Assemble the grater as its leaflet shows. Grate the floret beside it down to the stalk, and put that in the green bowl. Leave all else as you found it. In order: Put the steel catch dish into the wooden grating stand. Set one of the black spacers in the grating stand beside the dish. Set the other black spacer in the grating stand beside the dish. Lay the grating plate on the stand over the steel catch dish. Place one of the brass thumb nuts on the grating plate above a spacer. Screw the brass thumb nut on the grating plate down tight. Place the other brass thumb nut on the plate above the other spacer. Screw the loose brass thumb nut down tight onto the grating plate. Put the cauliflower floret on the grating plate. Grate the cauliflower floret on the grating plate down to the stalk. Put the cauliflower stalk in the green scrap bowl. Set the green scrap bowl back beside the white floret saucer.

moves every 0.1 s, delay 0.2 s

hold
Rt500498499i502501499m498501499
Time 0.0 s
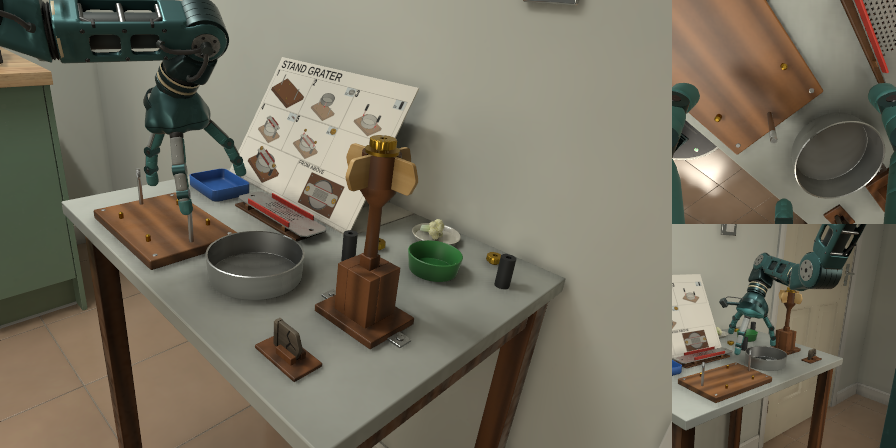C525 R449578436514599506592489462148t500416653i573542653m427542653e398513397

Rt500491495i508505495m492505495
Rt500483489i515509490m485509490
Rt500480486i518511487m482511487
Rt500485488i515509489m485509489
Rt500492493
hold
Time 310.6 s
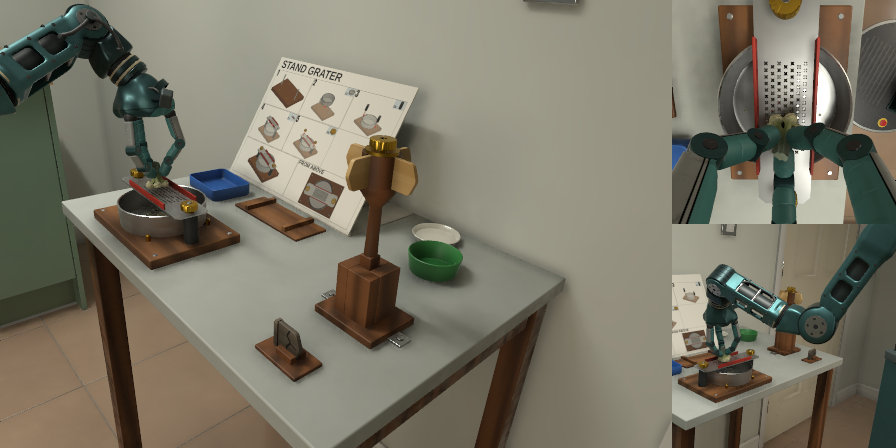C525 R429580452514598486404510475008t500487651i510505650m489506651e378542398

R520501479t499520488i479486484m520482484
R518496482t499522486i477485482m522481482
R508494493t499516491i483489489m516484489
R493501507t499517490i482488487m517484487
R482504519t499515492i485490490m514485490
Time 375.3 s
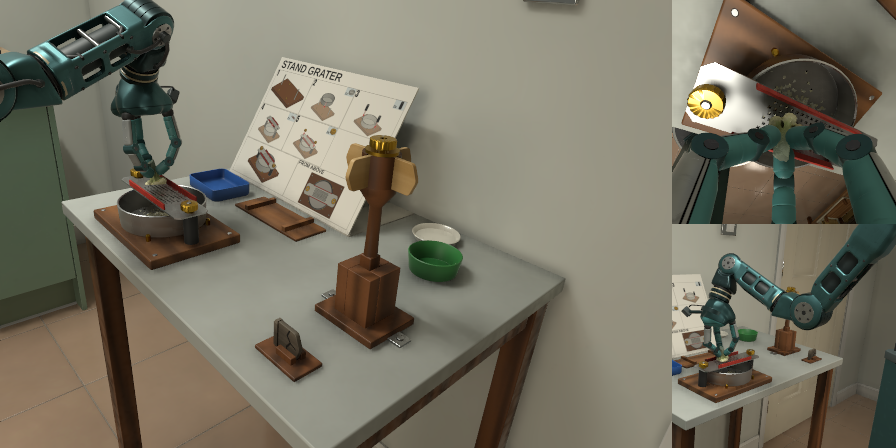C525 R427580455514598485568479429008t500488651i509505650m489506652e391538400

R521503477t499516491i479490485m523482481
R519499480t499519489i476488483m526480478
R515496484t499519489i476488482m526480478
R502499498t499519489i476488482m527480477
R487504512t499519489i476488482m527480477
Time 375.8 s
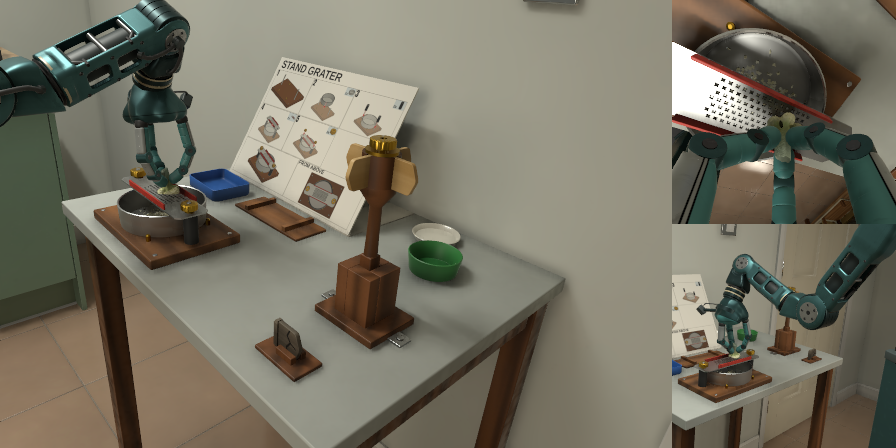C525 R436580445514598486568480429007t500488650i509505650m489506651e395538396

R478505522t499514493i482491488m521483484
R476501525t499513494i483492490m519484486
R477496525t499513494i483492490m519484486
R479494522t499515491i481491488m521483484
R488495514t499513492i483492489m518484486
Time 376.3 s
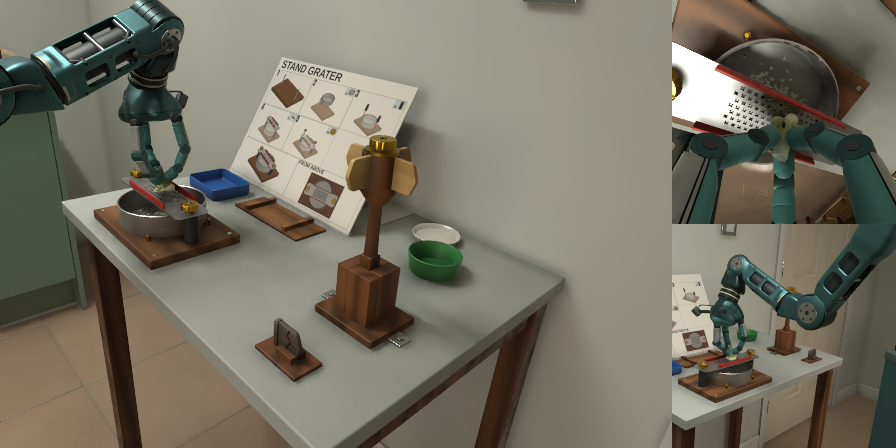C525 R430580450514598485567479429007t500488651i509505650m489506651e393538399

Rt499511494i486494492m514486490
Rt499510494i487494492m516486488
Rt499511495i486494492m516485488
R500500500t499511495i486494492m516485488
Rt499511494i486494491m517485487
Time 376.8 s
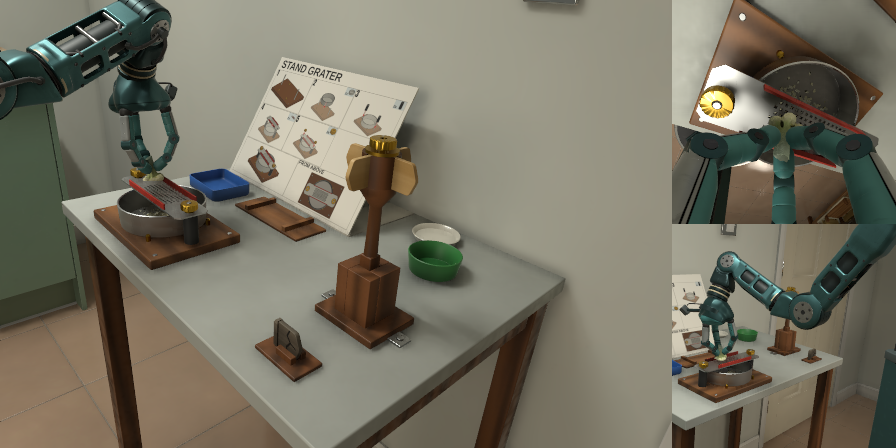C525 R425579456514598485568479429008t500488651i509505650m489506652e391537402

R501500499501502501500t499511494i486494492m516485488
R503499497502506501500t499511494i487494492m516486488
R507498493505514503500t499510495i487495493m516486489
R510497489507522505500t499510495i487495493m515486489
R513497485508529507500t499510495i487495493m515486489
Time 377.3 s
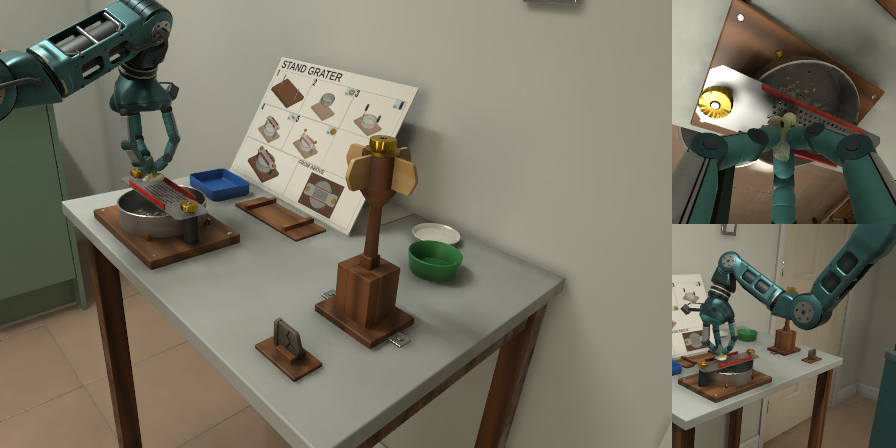C525 R425578456513598486565481427008t500488651i509505650m489506652e391537401

R515496484508532508500t499510495i487495493m515486489
R515498484508533508500t499511494i486494492m516486488
R515500485508532508500t499510495i488495493m515486489
R514503485508532508500t499512494i485493491m517485487
R513504485508531507500t499513492i483492489m519484485
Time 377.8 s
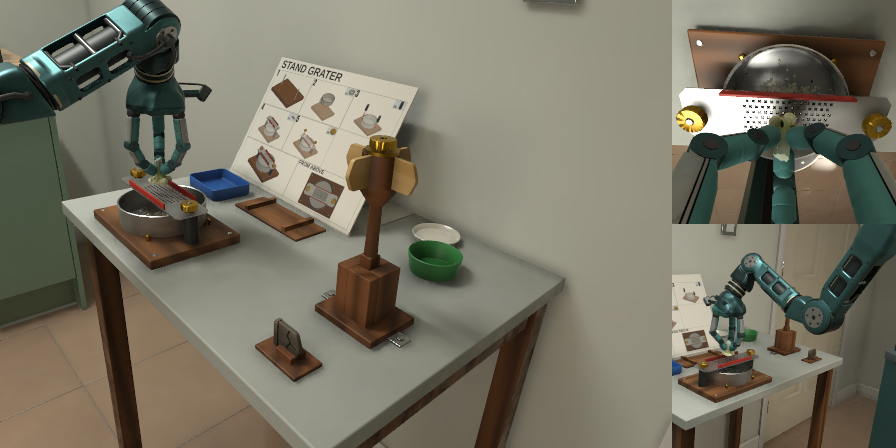C525 R431577450497600497524498403008t500488651i509505650m489506652e392541392

R511504487507526506500t499515492i481491488m521483484
R508503490505519505500t499515492i481491488m521483484
R505502495502511504500t499510495i487494493m515486489
Rt499510495i487495493m515486489
R501500500t499510495i487495493m515486489
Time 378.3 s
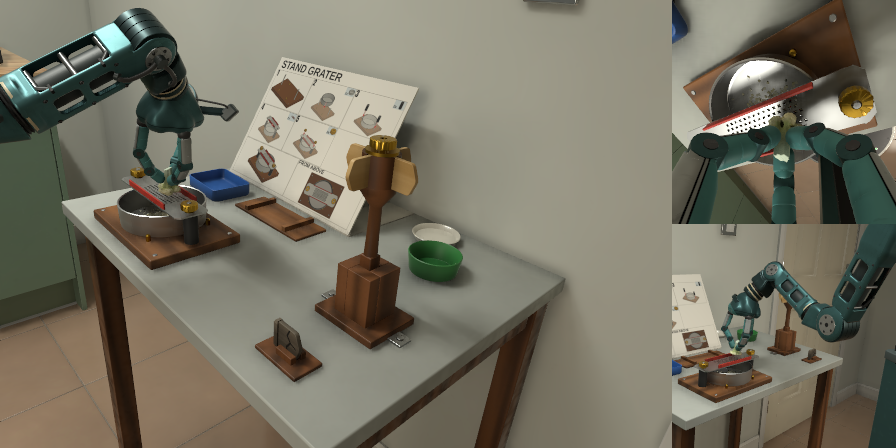C525 R437578443486598515473510404007t500488651i509505650m489506652e389545382

R500500500500500499500t499510495i487495493m515486489
Rt499510495i487495493m515486489
Rt499510495i487495493m515487489
R497502503t499510495i488495493m515487490
R492506508t499510495i488495493m515487490
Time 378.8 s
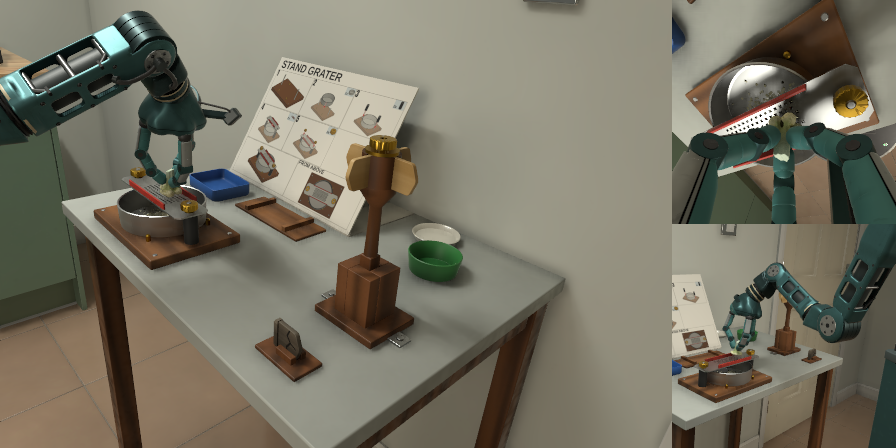C525 R438579443486598515471510405008t500487651i509505650m489506652e389545382

R486507514t499510495i488495493m515487490
R482504518t499510495i488495493m515487489
R481501520t499510495i488495493m515487489
R480501521t499511494i487494492m516486488
R481499520t499511494i486494492m516486488
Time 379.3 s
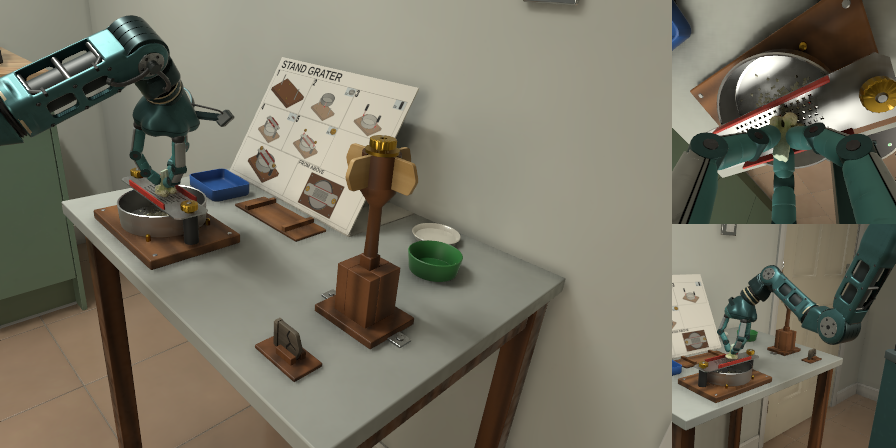C525 R432580449486598515471510405008t500487651i509505650m489506652e386545384

R483496518t499513493i483492490m519484486
R493496508t499516491i481491488m522483483
R507501492t499514492i483492489m519484485
R519504480t499513493i484493491m517485487
R523503475t499511494i487494492m516486488
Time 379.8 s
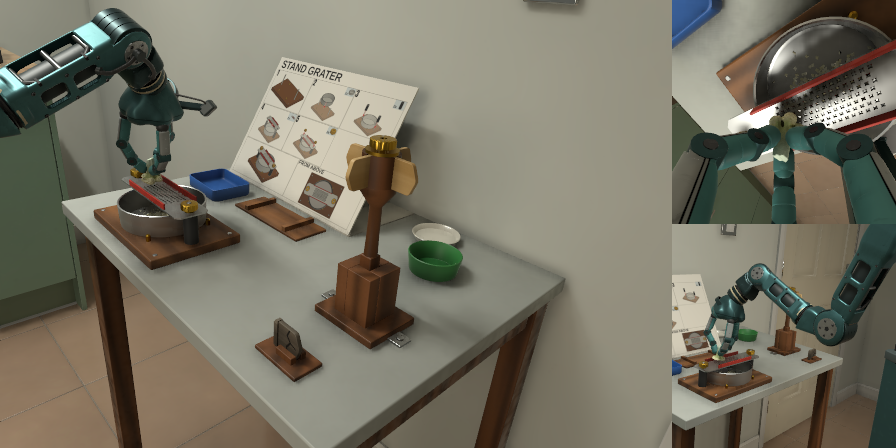C525 R425579456486598515471510405007t500488651i509505650m489506652e384545386

R524498475t499511494i487494492m516486488
R522495477t499511494i486494492m516486488
R514497486t499511494i486494492m516486488
R500504500t499511494i486494492m516486488
R488507512t499511494i486494492m516486488
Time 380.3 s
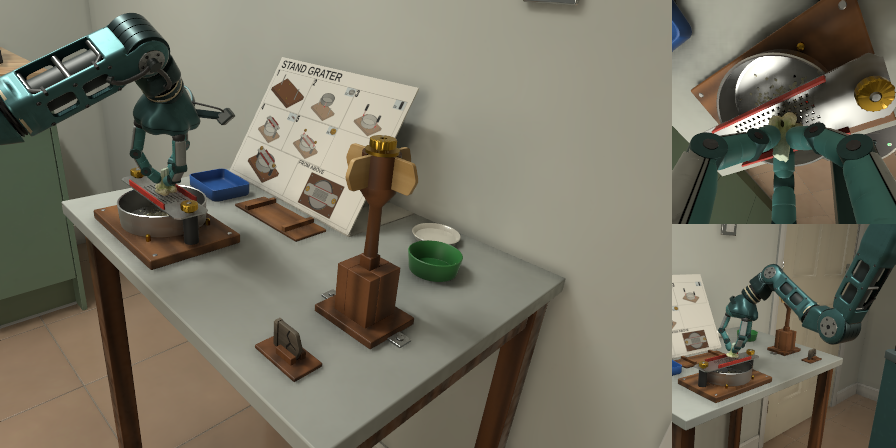C525 R436579444486598515471511405008t500487651i509505650m489506652e388545382

R482504518t499511494i486494492m516486488
R481501520500500500500t499511494i486494492m516486488
R480501521t499514492i484493490m518484486
R482499520t499512494i485494492m517485488
R483496518t499514492i484492490m519484485
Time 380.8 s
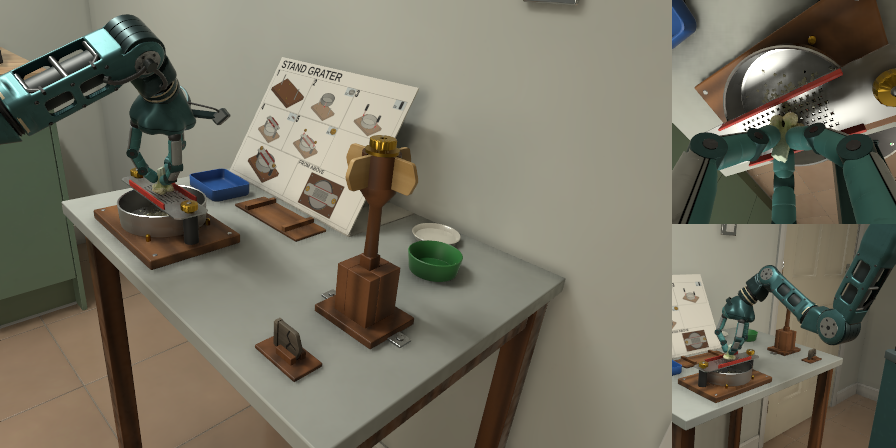C525 R431580450486598515471510405008t500487651i509505650m489506652e386545384

R492496509t499517491i481491488m522483483
R507501493t499518489i478489485m524482480
R518504480t499513493i485493491m518485487
R523503475t499512494i487494493m516486488
R523499475t499512494i487494493m516486488
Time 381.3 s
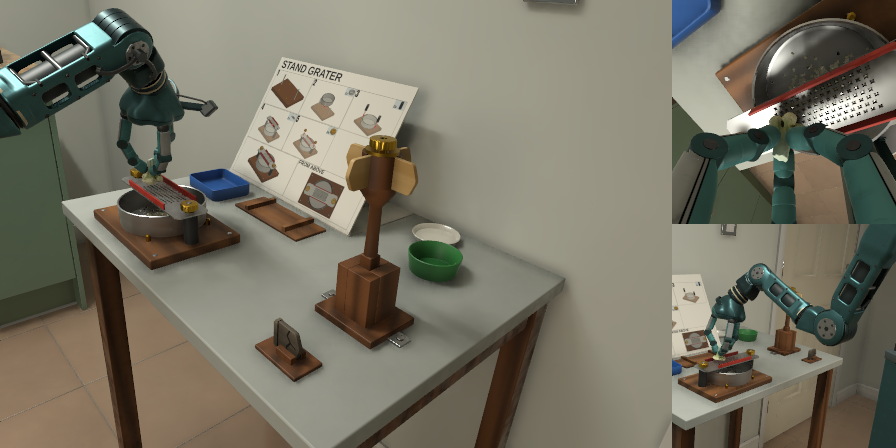C525 R427580454486598515471510405007t500488651i509505650m489506651e385545385

R523495477t499512494i486494493m516486488
R514497486t499512494i487494492m516486488
R500503500t499512494i487494493m516486489
R488507512t499511494i487495493m515486489
R483505518t499511494i488495493m515486489
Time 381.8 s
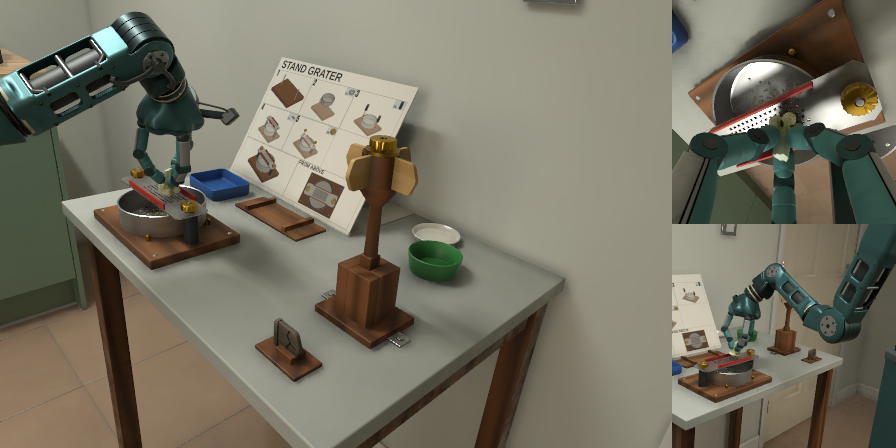C525 R437579444486598515471511405008t500487651i509505650m489506652e388545382

R481501520t499511494i488495493m515487489
R479501521t499513493i486494492m517485487
R481500520t499515492i483492490m519484485
R484496518t499517490i481490487m522482482
R493496508t499517490i480490487m522482482
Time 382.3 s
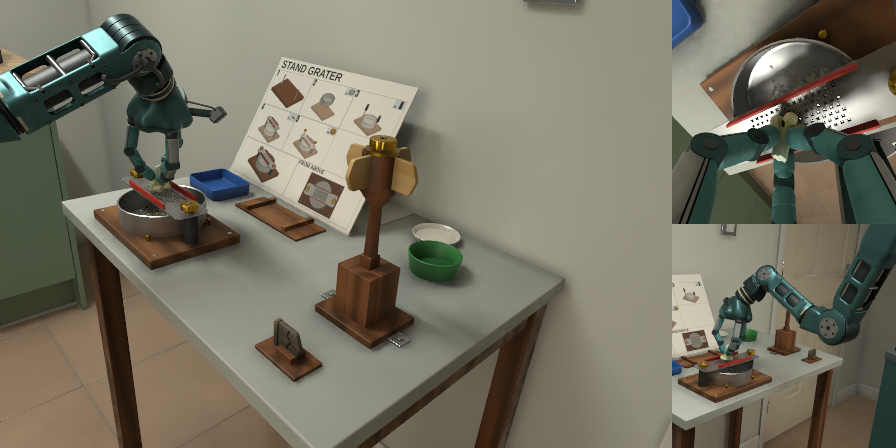C525 R429580452486598515471510405008t500487651i509505650m489506652e385545385

R506501493t499517490i481490487m522482482
R518504481t499512494i487494493m516486488
R523503476t499512493i488494493m515486488
R524498475t499512493i487494493m516486488
R522495476t499512494i487494493m516486489
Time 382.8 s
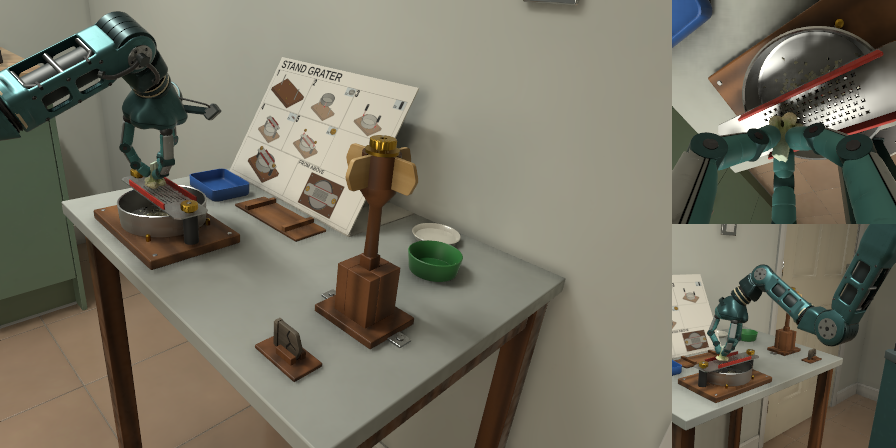C525 R428580453486598515471510405007t500487651i509505650m489506651e385545385

R514497486t499512493i487494492m516486488
R500504500t499512493i486494492m516486488
R488507512t499512493i487494492m516486488
R482504518t499513493i486494492m516485488
R481501520t499513493i486493491m517485487
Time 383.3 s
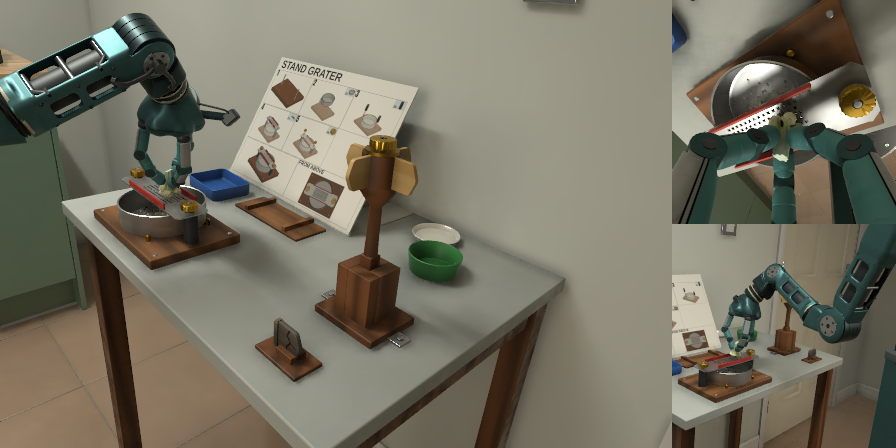C525 R436580445486598515471511405008t500487651i509505650m489506652e388545382

R480501521t499516491i482491489m520483484
R482499520t499515492i484492490m519484485
R483496518t499517491i482491489m521483484
R492496509t499519489i480490487m523482481
R506501493t499521487i477488484m525480478
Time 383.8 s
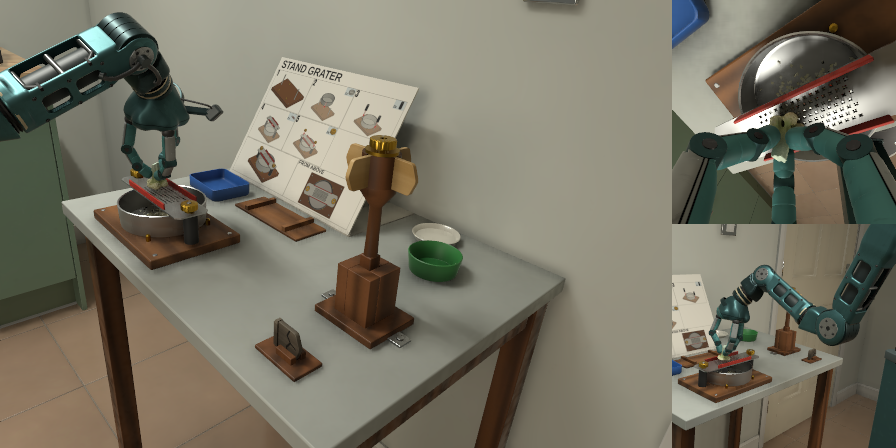C525 R427580455486598515471510405007t500487651i509505649m489506651e385545386

R518504481t499515492i483492490m519483485
R523503475t499514493i486493492m517485487
R524499475t499514493i486493492m517485487
R523495476t499514493i486493492m517485487
R517495483t499513493i486493492m516485488
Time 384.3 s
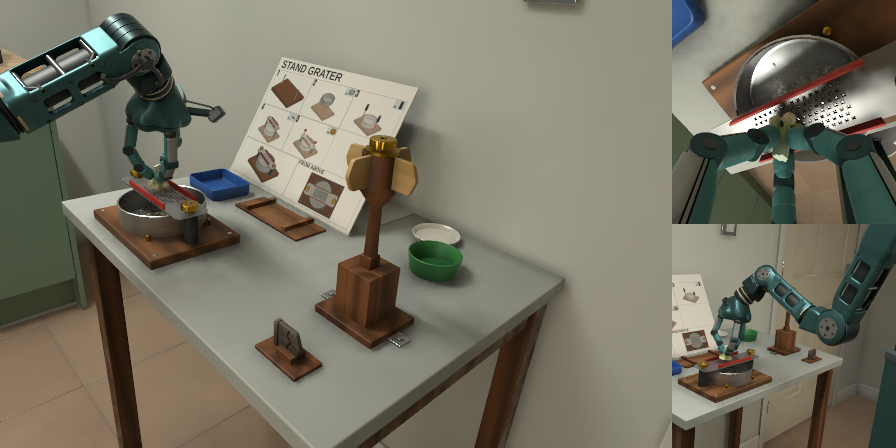C525 R431580450485598515471510405007t500487651i509505650m489506651e386545384

R508497491t499513493i487494493m516485488
Rt499513493i488494493m515486489
Rt499512493i488494493m515486489
R500500500t499512493i488494493m515486489
R497502503t499512493i489494493m514486489
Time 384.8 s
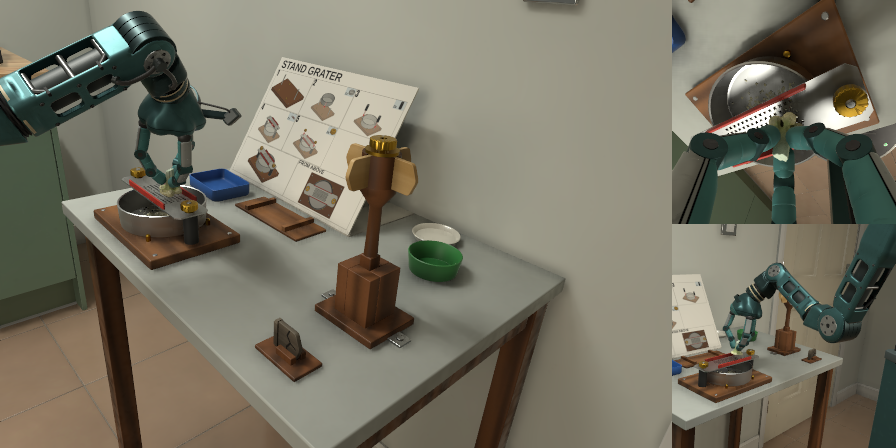C525 R438579443486598515471511405008t500487651i509505650m489506652e389545382

R492506509t499512494i488494493m515486489
R487508514t499513494i487494493m515486489
R483505518t499513493m516485488
R481501520t499513493i487494493m515485489
R479501521t499515492i485493491m517484487
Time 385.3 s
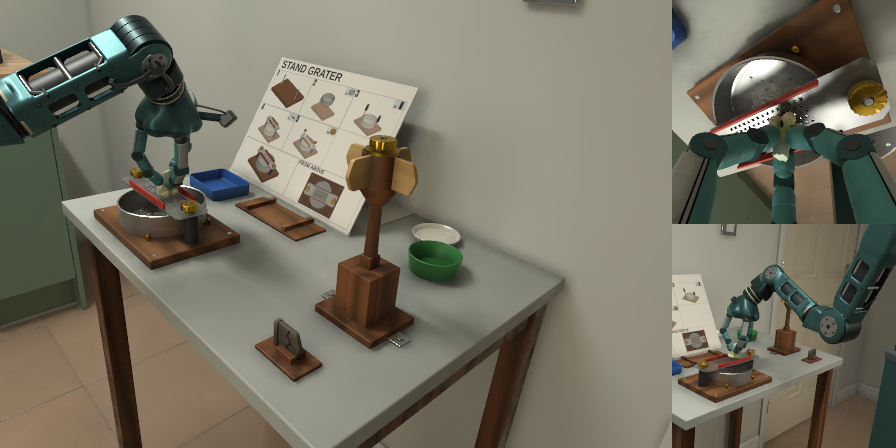C525 R435581446485598515471510405008t500487651i509505650m489506652e387545383

R481499520t499516491i483491490m519483485
R483496518t499518489i482490488m521482483
R493496509t499518489i482490488m521482483
R507501493t499517490m521483484
R518504481t499515492i485492491m518484486
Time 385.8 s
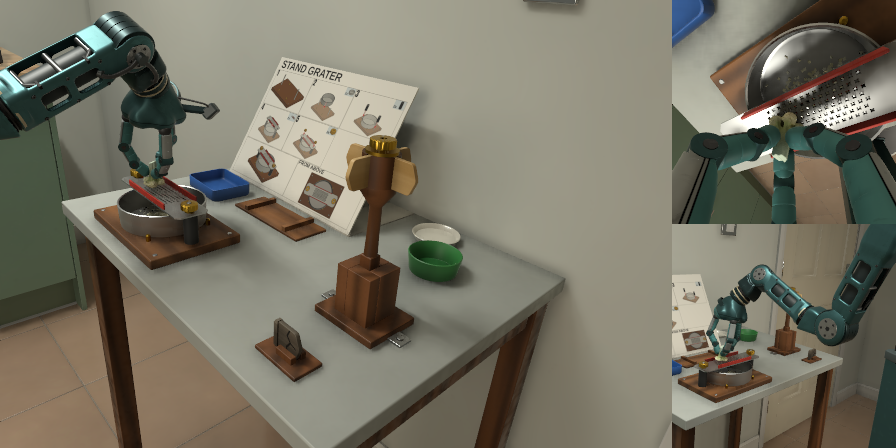C525 R426579456486598515471510405007t500487651i509505650m489506651e384545386

R523503475t499512494i488494494m515486489
R524499475t499512494i488494494m515486489
R523495476t499513493i488494493m515486489
R514497486t499512493i489494493m514486489
R500503500t499512494i489495494m514486490
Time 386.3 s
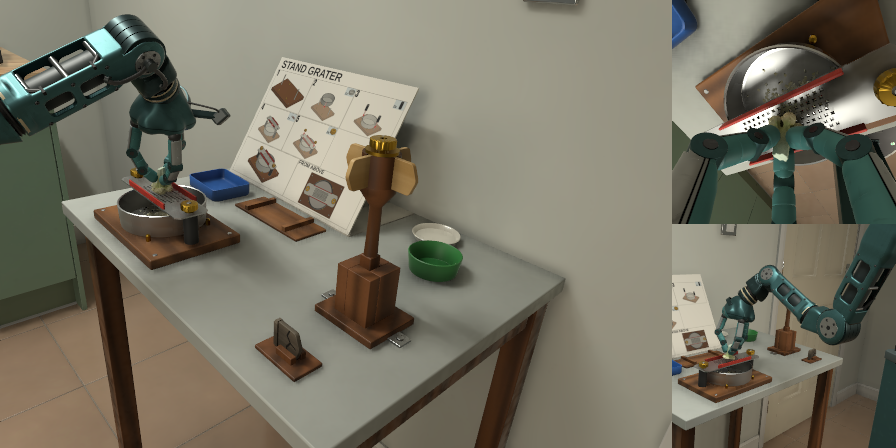C525 R433580448485598515471511405008t500487651i509505650m489506652e387545383

R488507512t499512494i490495494m513487490
R482505518t499512494i490495494m513486490
R481501520t499512493i490495494m513487490
R480502521t499514492i487493492m516485488
R481500520t499516490i484491490m519483485
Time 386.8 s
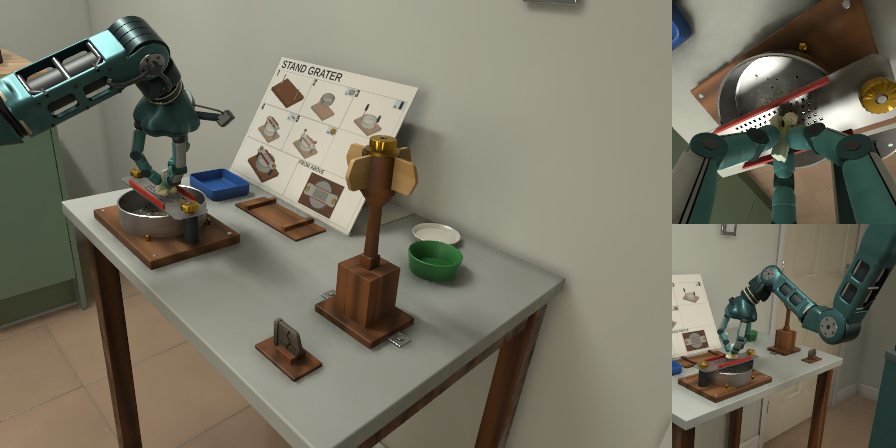C525 R433580448486598515471511405008t500487651i509505650m489506652e387545383

R483497517t499519488i480489487m522482482
R492497508t499520487i479489486m523481480
R506500494t499518490i482490488m521482483
R518504481t499514492i486492492m517484487
R523503475t499515492m517484487
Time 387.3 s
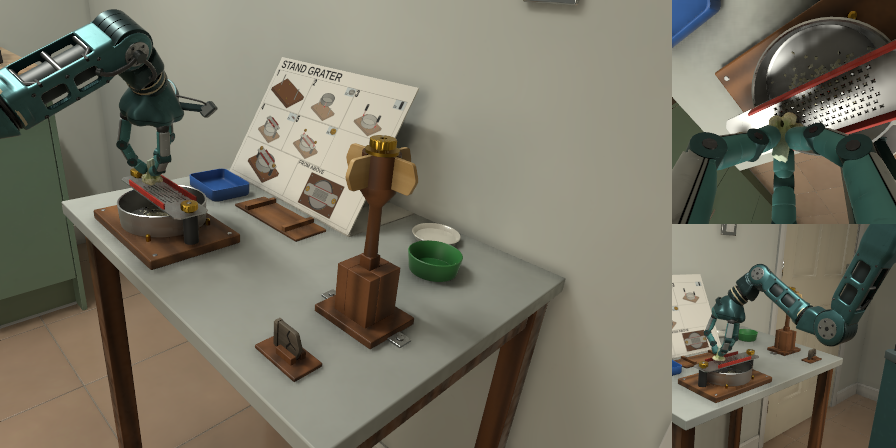C525 R425579456486598515471510405007t500488651i509505650m489506651e385545386

R523499475t499515492m517484487
R522495477t499515492m517484487
R514497486t499515492m516484487
R501503499t499514492i486493492m516485488
R489507511t499514492i487493492m516485488
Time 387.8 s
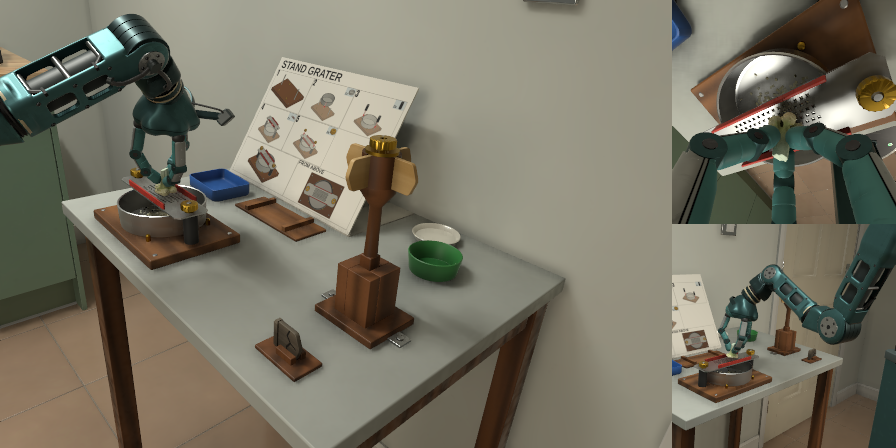C525 R435579445485598515471511405007t500487651i509505650m489506651e388545383

R482505518t499514492m515485488
R481501520t499514492m515485488
R479501521t499516491i485491491m518483486
R481499520t499519489i482490488m521482483
R483496518t499521487i479488485m524481480
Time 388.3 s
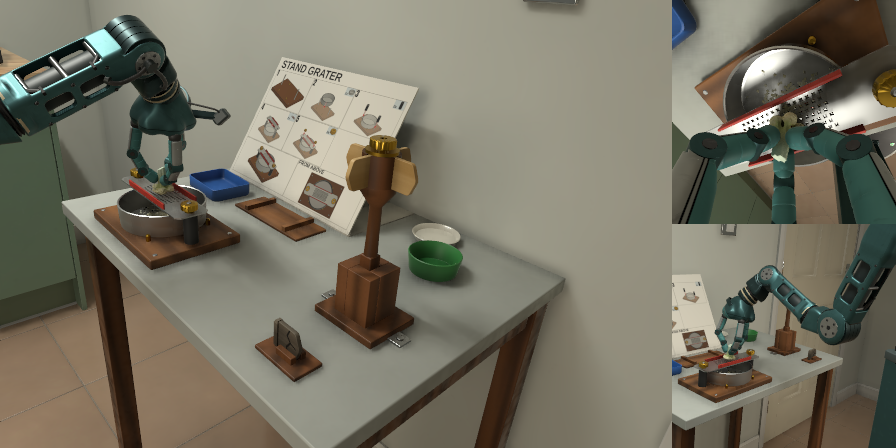C525 R431580450486598515471511405007t500487651i509505650m489506651e386545384

R493496509t499521487m523481480
R507501494t499518489i482490488m521482483
R518504481t499517490i484491490m519483485
R523504475t499515492i487493492m516484487
R523499475t499515492m516484487
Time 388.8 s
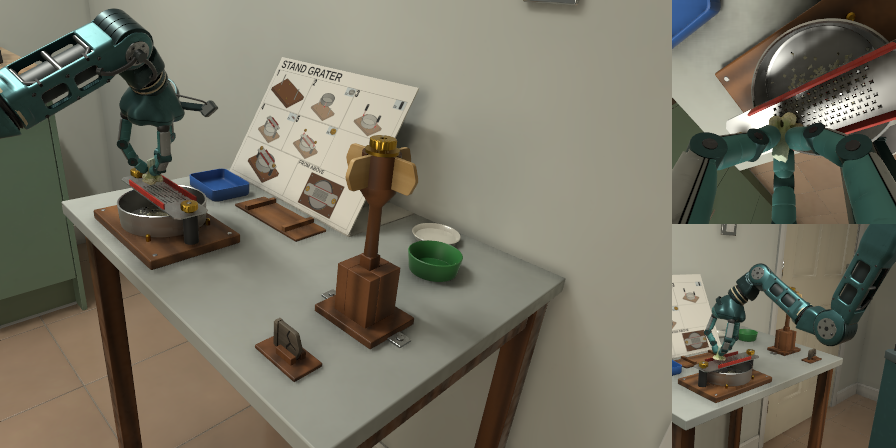C525 R426579455486598515471510405007t500487651i509505650m489506651e385545386

R522495477t499515492m516484487
R514496486t499515492m516484488
R501503499t499515492m516484488
R489507511t499515492m516484488
R482505518t499515492i488493493m516484488
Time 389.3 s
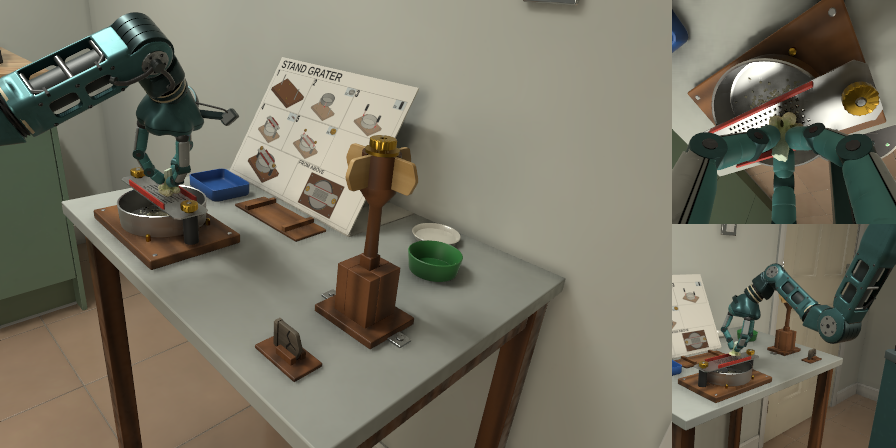C525 R437579444486598515471511405007t500487651i509505650m489506651e388545382

R480502520t499515492m515485488
R479502521t499517491i485491491m518483486
R481500520t499519489i483490489m520482483
R483496518t499521488i481489487m523481481
R493497509t499520487m522481481
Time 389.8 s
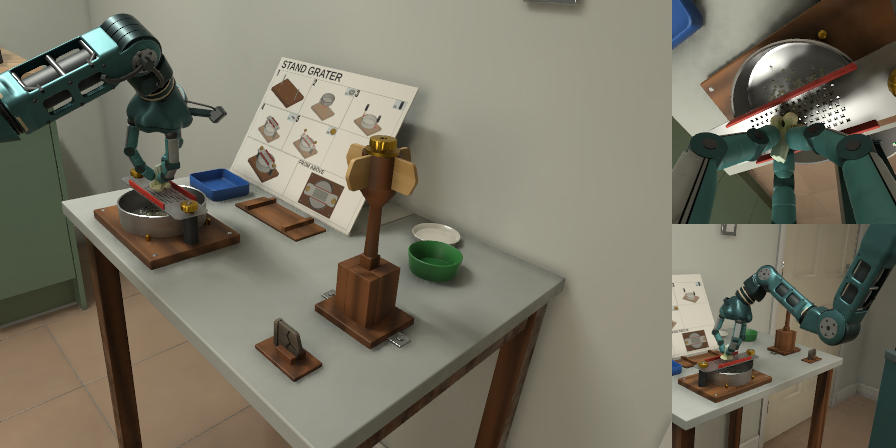C525 R428580453486598515471511405007t500487651i509505650m489506651e385545385

R507501494t499518489i484490489m520482484
R518504481t499514493i489493494m515485489
R523503475t499514492m515485488
R523499475t499514492i488493493m515484488
R522495476t499514492m515485488
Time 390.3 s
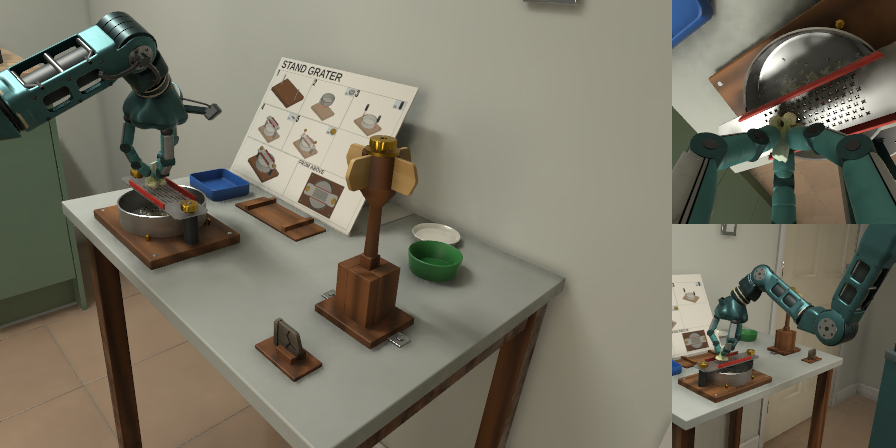C525 R428580453486598515471510405007t500487651i509505650m489506652e385545385

R517494483t499514492i489493493m515485488
R509496491t499514492m514485488
Rt499514493m514485489
Rt499514492i489493494m514485489
Rt499514492m514485489
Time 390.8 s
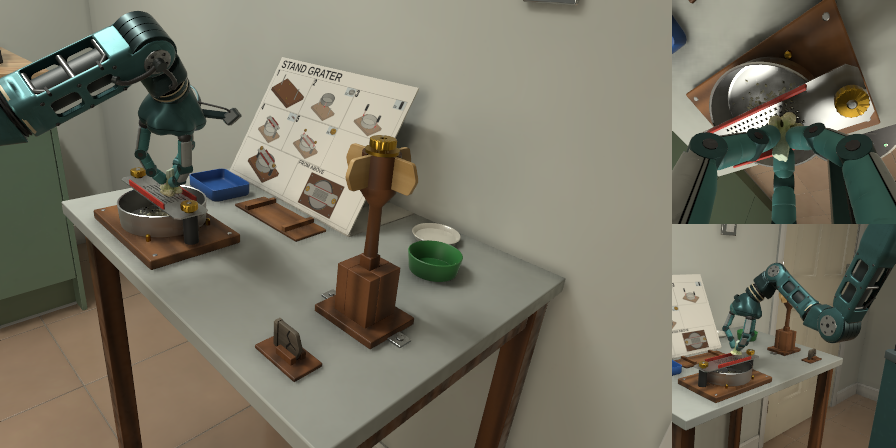C525 R438579443485598515471511405008t500487651i509505650m489506651e389545382

R497503504t499514492i489493494m514485489
R492507509t499514492m514485489
R486508514t499514493i490493494m514485490
R482505518t499513493m513485490
R481502519t499513493m513486490
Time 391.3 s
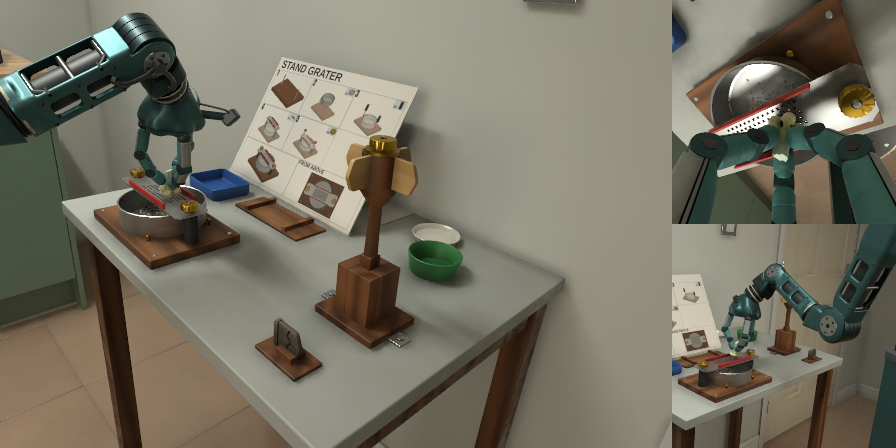C525 R436580445486598515471510405008t500487651i509505650m489506651e388545383

R480502521t499515492i488492493m515484488
R481500520t499517490i486491491m518483486
R483497518t499519489i483490489m520482484
R492497508t499519489m520482484
R506502493t499519489m520482484
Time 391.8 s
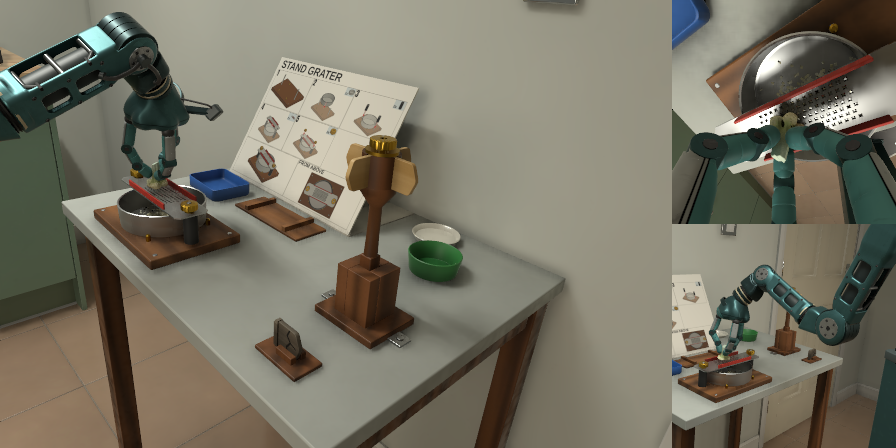C525 R427580454486598515471510405007t500487651i509505650m489506652e385545385

R518504481t499516490i486491491m517483486
R523503475t499513493i491494495m513485490
R524499475t499513493i491494495m513485490
R523495477t499514492i490493494m514485489
R514496486t499514492i490493494m514485489
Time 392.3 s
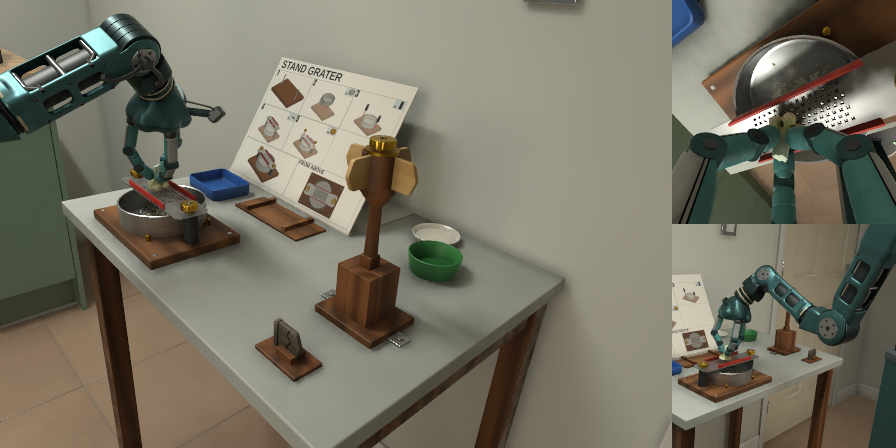C525 R431580450486598515471511405008t500487651i509505650m489506652e386545384

R500503499t499514492i490493494m514485489
R488507511t499514493i490493494m514485490
R482505518t499514493i490493494m514485490
R481501521t499514492i490493494m513485489
R480502521t499515491i488492492m515484487
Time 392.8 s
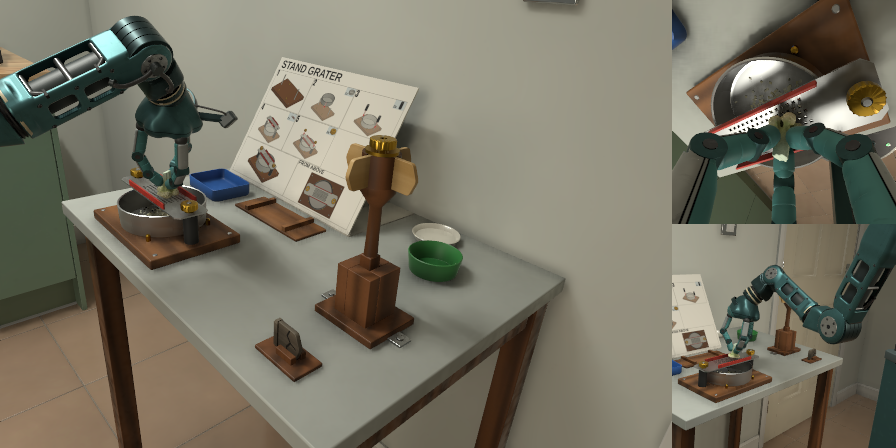C525 R435581446485598515471511405008t500487651i509505650m489506652e387545383

R481501520t499517490i486491491m517483486
R483497518t499519489i483489489m520482484
R492497509t499521487i481488487m523480481
R506501494t499519488i483489488m520482483
R518504480t499515491i488492493m515484488
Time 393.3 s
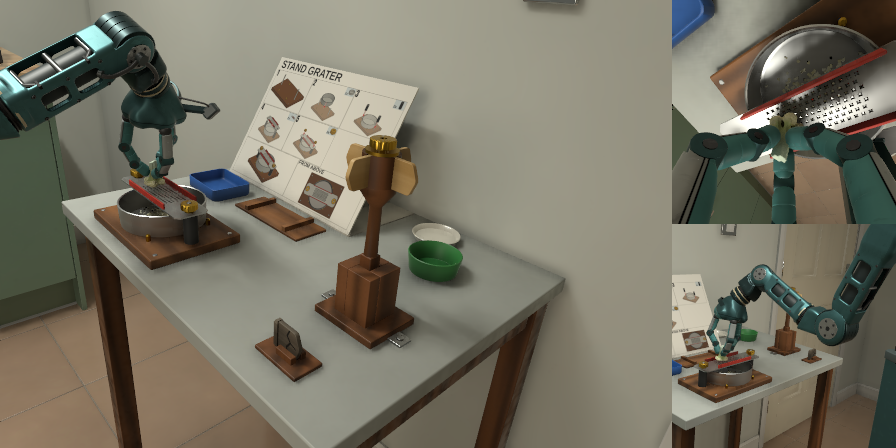C525 R425579456486598515471510405007t500487651i509505650m489506651e384545386

R523503475t499515491i489492493m515484488
R524499475t499515492i488492493m515484488
R522495477t499515491i488492492m516484488
R514496486t499516491i488492492m516484488
R501503500t499515491i488492492m515484488
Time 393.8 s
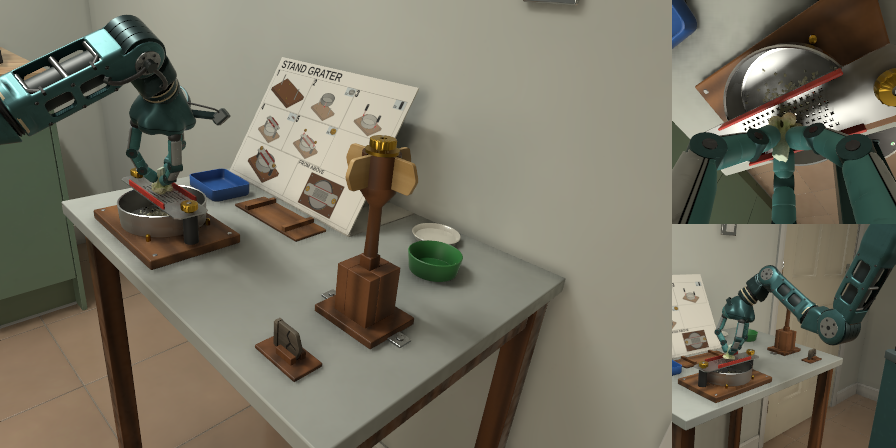C525 R433580448485598515471511405007t500487651i509505650m489506651e387545383

R488507512t499515491i488492492m515484488
R482506518t499515491i488492492m515484488
R481502520t499515491i488492492m515484488
R480502521t499518490i485490490m519482485
R480500520t499521488i482488488m522481482
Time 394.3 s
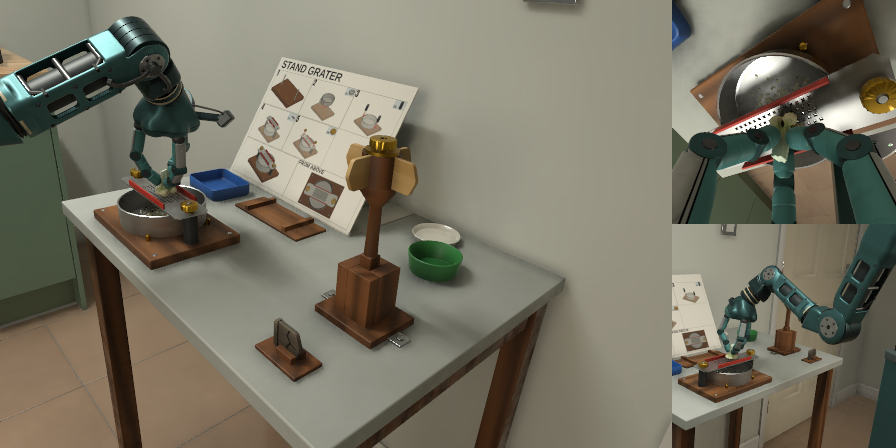C525 R432580449486598515471511405007t500487651i509505649m489506651e386545384

R483496518t499523486i479487486m525479479
R492497508t499523486m525479479
R506502493t499522486i479487485m525479479
R518505480t499516491i486491491m518483486
R523503475t499514493i488492493m515484489
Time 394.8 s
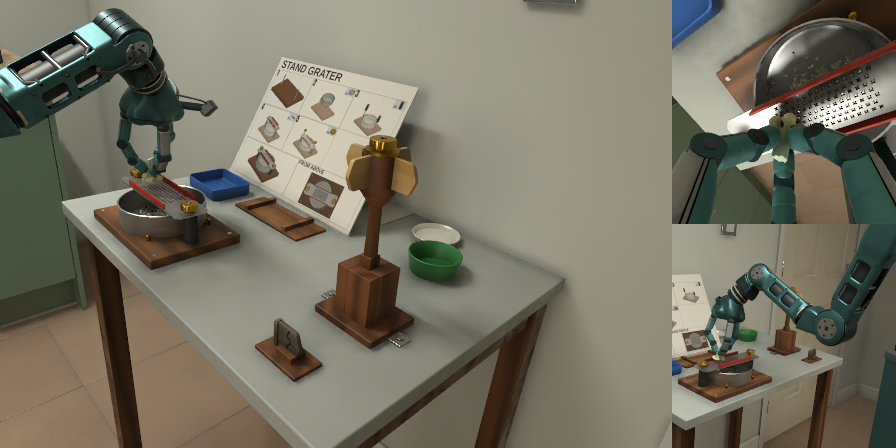C525 R425579456486598515471510405007t500488651i509505650m489506651e385545385

R524498475t499515492i489492493m516484488
R522494477t499515491i489492493m515484488
R514496486t499515491i489493493m515484488
R500504500t499515492i490493494m514484489
R488508512t499514492i490493494m514484489
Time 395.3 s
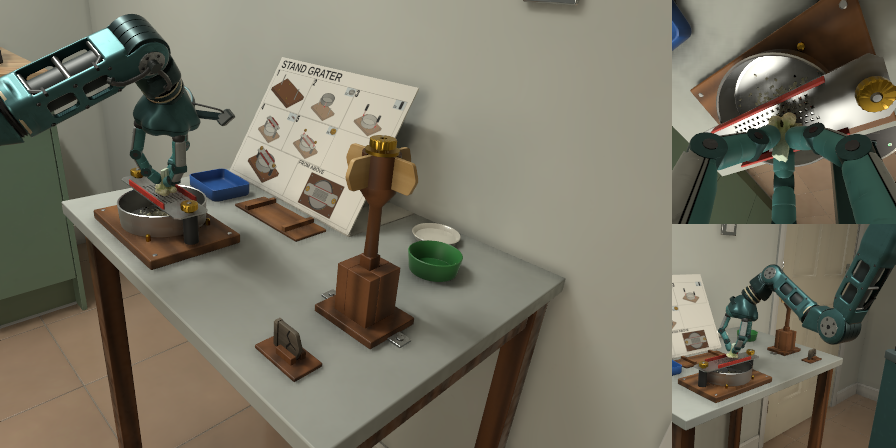C525 R436579444486598515471511405008t500487651i509505650m489506652e389545382

R482505518t499514492i490493494m514485489
R481502520t499514492i490493494m514485489
R480502521t499516491i487492492m516483487
R481500520t499518489i485490490m519482484
R482496518t499521487i482489488m522480481
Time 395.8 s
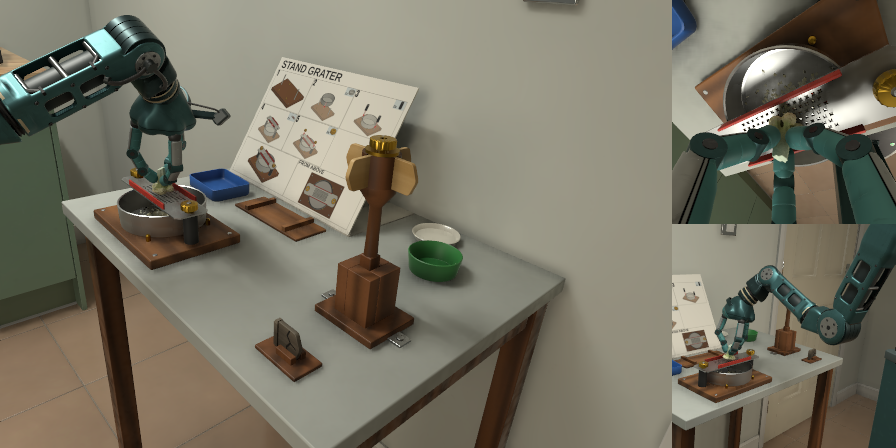C525 R430580451486598515471511405008t500487651i509505650m489506652e386545384

R492497509t499521487i482488487m522480481
R506502494t499521487i481488487m523480481
R518505481t499515491i488492493m516483487
R523503475t499514492i489493494m515484488
R524498475t499515492i489493494m515484488
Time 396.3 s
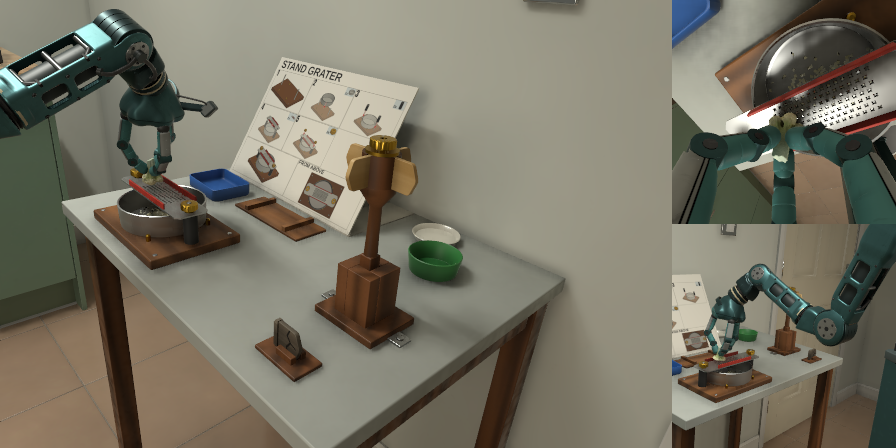C525 R426580455486598515471510405007t500488651i509505650m489506652e385545386

R523494477t499515492i489492493m515484488
R517494483t499515492i489492493m515484488
R508497491t499515491i489493493m515484488
Rt499514492i489493494m514484489
Rt499514492i490493494m514484489
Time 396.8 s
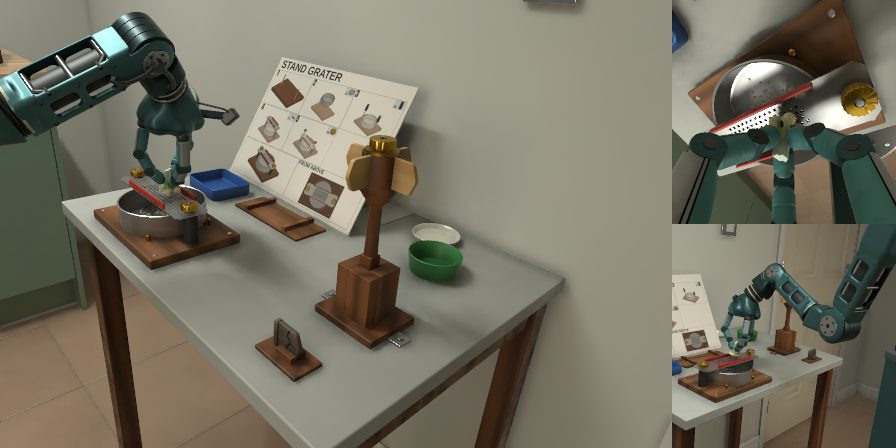C525 R437579444486598515471511405008t500487651i509505650m489506652e389545382

Rt499514492i490493494m514484489
R497502503t499514492i490493494m514484489
R492507509t499514492i490493494m514484489
R486509514t499514492i490493494m514484489
R482505518t499514492i490493494m514485489
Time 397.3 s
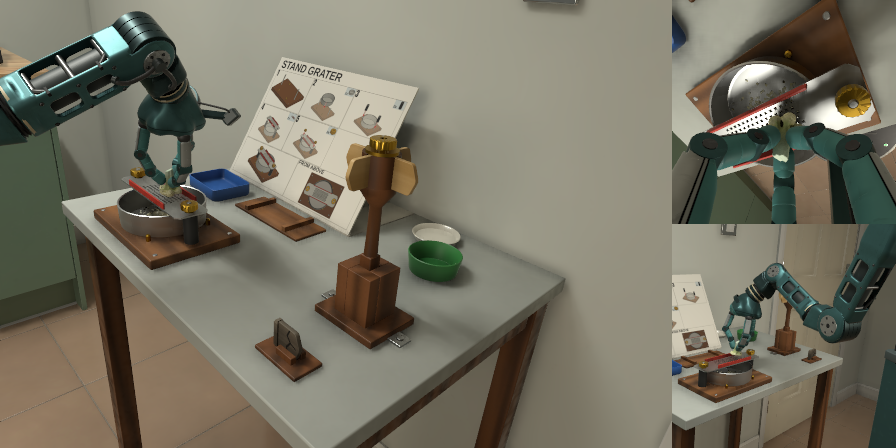C525 R436580444486598515471510405008t500487651i509505650m489506652e388545383

R481502520t499514492i490493494m514485489
R479503521t499516491i487491492m517483487
R480501520t499519489i484490490m520481484
R483497518t499521487i481488487m523480480
R493496509t499519489i484489489m520481483
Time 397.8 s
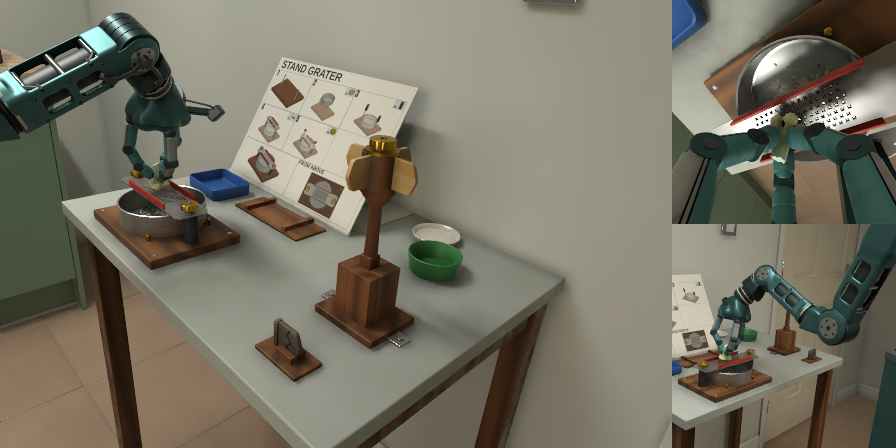C525 R427580454486598515471510405007t500488651i509505650m489506652e385545385

R507500493t499515492i489493494m515484488
R518504480t499515492i489493494m515484488
R523503475t499515492i489493494m515484488
R524499475t499514492i489493493m515484488
R523495477t499514492i490493494m514484489
